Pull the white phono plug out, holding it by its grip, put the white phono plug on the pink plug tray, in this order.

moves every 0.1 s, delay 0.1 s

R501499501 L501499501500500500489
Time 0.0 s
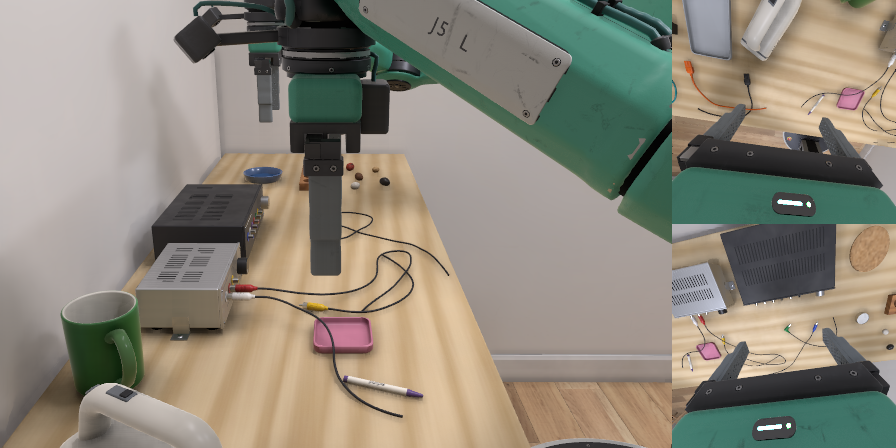C520 R472544500500600500500500600110e533527561 L498545361501600500501500600110e566528311

L499501507
L495504516500500500488e490494506
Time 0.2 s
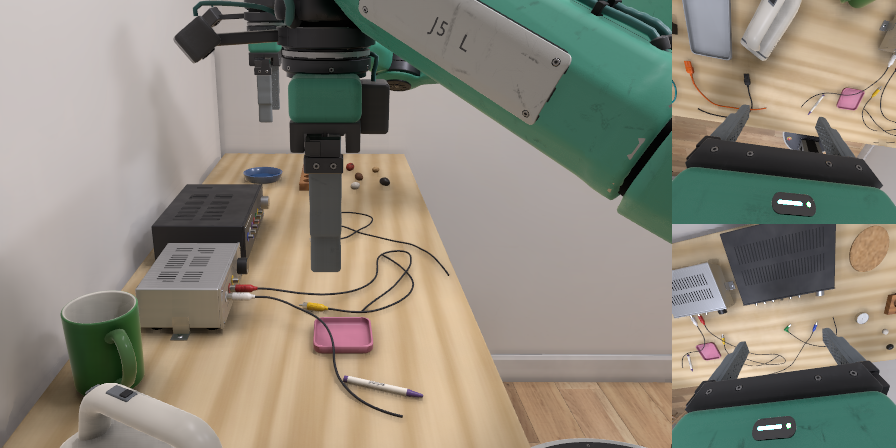C520 R472544500500600500500500600110e533527561 L498546362501600500501500600099e565528311

L490508528e484488510
L486510537500500501489e479482514
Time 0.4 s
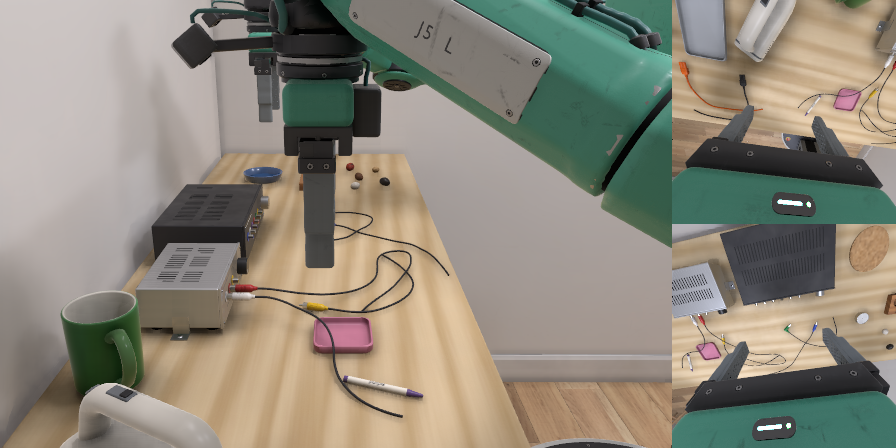C520 R472544500500600501500500600110e533527561 L495548367501600500501500600087e562526313

L484512544e474479519
L483513547500500501488e471485524
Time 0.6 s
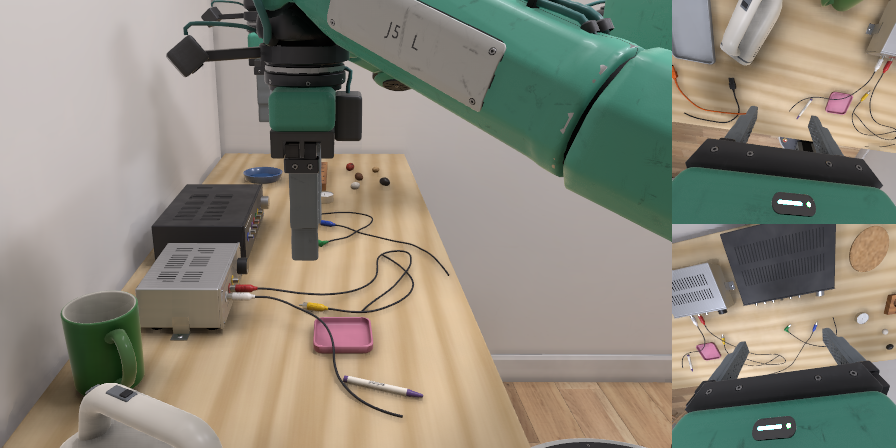C520 R472545500500600500500500600110e533528561 L492551376501600500501500600076e557522316

L482514549e468496530
L482515549500500500489
